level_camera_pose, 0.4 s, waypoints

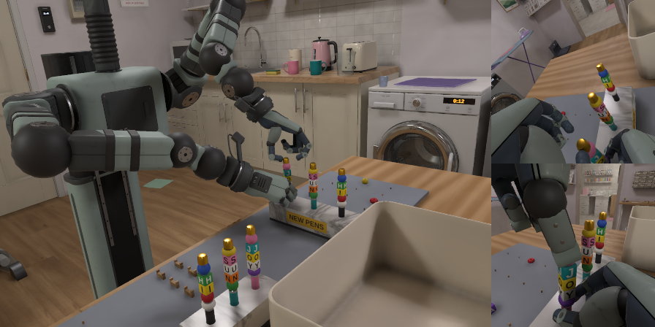R 69 343 769, 45 67 59, 79 0 -61, 1, tips 14 29 104, 14 47 105, 6 38 53, -8 36 47. L 74 266 772, 1 97 -26, -100 0 -5, 16, tips 14 -20 91, 14 -59 91, 5 -36 63, -8 -34 55. Base. Camera 410, -3 32 95, 100 8 0
R517586442545567559579500439001t500500500i500500500m500500500r500500500 L518567443501597474400500495016t500500500i500500500m500500500r500500500 B500500500

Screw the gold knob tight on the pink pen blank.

R517586442546567559579500439000t499508498i501493498m500500501r500500501 L518567443507597476404500473009t501494498i501506498m500500498r500499499
